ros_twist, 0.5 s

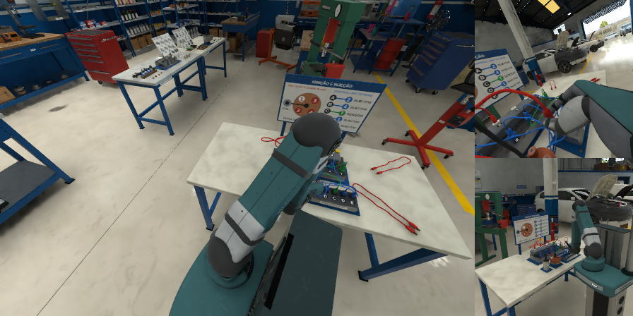R -83 -489 979, 28 -85 -44, -93 -35 8, 3, tips 16 34 124, 17 59 126, 6 45 62. Base. Head -61 46. Camera -21 103 1626, 34 -60 -72, -87 -49 0

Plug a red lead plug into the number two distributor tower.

twist: {linear: {x: 0.068, y: 0.012, z: -0.015}, angular: {x: -0.01, y: -0.01, z: 0.12}}
gripper: {position: 0.000}
thumb: {thumb_x: 0.000, thumb_y: 0.000, thumb_z: 0.000}
index: {index_x: 0.000, index_y: 0.000, index_z: 0.000}
middle: {middle_x: 0.000, middle_y: 0.000, middle_z: 0.000}
cmd_vel: {linear: {x: 0.000, y: 0.000}, angular: {z: 0.000}}
head: {pan: 0.00, tilt: 0.00}
